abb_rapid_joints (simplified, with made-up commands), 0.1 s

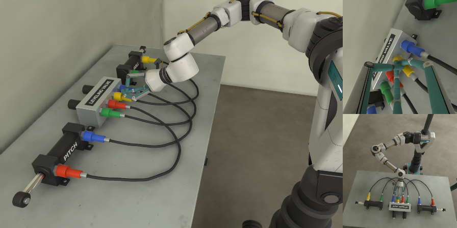R joints 97 59 -106 117 -155 60 86, 685 -259 70, 84 -7 -54, -54 4 -84, 4, tips 0 7 187, 3 -3 194, 3 -13 190. Torso joints 300. Base. Camera 295 543 644, 19 -77 -61, -97 -24 0
MoveAbsJ [96.5,59.3,-106.0,116.7,-155.2,60.3,86.4], v10, fine, tool0;
g_MoveTo 3.9;
Set_thumb [0.0,7.2,186.7];
Set_index [3.4,-2.9,193.7];
Set_middle [3.3,-12.9,190.2];
Set_torso [300.3];
Set_base [0.0,0.0,0.0];

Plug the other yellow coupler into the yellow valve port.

MoveAbsJ [95.7,59.8,-106.2,118.4,-156.0,61.0,87.2], v150, fine, tool0;
g_MoveTo 32.0;
Set_thumb [0.0,9.9,188.6];
Set_index [-19.9,-11.8,181.9];
Set_middle [21.9,-12.8,181.6];
Set_torso [299.5];
Set_base [0.1,0.2,0.0];
